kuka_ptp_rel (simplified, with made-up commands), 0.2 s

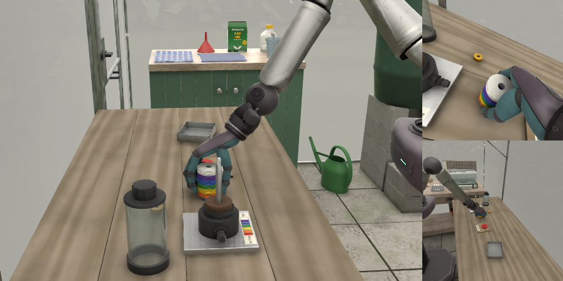R joints 35 50 37 112 9 -9 -27, 561 48 23, 0 27 -96, 100 9 3, 46, tips 15 16 125, 21 77 126, 3 77 126, -13 69 122, -28 72 109. Torso joints 737. Base. Camera 424 1017 499, 13 -93 -35, -99 -13 0

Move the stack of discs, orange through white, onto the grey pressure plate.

GRIP(52.3)
SET_thumb({thumb_x -0.1, thumb_y -6.8, thumb_z 0.1})
SET_index({index_x 0.2, index_y 5.6, index_z 0.2})
SET_middle({middle_x -0.1, middle_y 5.0, middle_z 0.2})
SET_ring({ring_x 0.0, ring_y 5.1, ring_z 0.0})
SET_little({little_x -0.1, little_y 5.2, little_z 0.0})
